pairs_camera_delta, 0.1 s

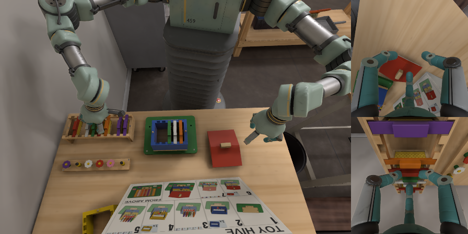R -322 25 695, -35 44 83, -45 70 -56, 35, tips 0 -27 147, 25 16 147, -18 10 145. L 298 68 632, 3 46 89, 90 38 -22, 59, tips 0 38 146, 33 -19 147, -33 -19 147. Base. Camera 705, -3 -46 -89

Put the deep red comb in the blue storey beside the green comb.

R: position x=-1 y=+0 z=-1 rotation rx=-0.1 ry=-0.1 rz=+0.1 grip=-16 thumb thumb_x=+0 thumb_y=+6 thumb_z=-1 index index_x=-7 index_y=-6 index_z=-2 middle middle_x=+1 middle_y=-1 middle_z=+0 | L: position x=+0 y=+0 z=+0 grip=+1 thumb thumb_x=+0 thumb_y=+0 thumb_z=+0 index index_x=+0 index_y=+0 index_z=+0 middle middle_x=+0 middle_y=+0 middle_z=+0 | base forward=+0 left=+0 turn_left=+0.0
